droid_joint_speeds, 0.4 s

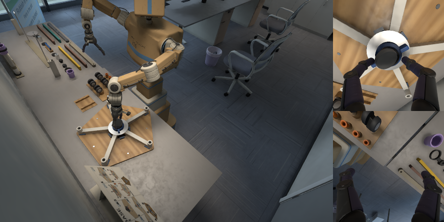R joints 133 57 -128 130 -76 15 -152, 299 -361 188, 0 -1 -100, 64 -77 0, 126, tips 0 -85 140, 0 85 140. L joints 98 20 -117 55 -69 18 -19, 519 285 96, 5 -3 -100, 84 55 3, 64, tips 0 39 146, 0 -42 147. Torso joints 502. Base. Camera 837 942 1067, -50 -41 -76, -72 69 9

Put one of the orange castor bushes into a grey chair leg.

[0.00, 0.00, 0.00, 0.00, 0.00, 0.00, 0.00, 0.00, 0.000, 0.000, 0.000, 0.000, 0.000, 0.000, 0.14, 0.28, 0.35, 1.16, -0.02, -0.38, 0.78, 0.66, 0.000, -0.007, 0.001, 0.000, 0.013, 0.000, 0.000, 0.000, 0.000, 0.000]
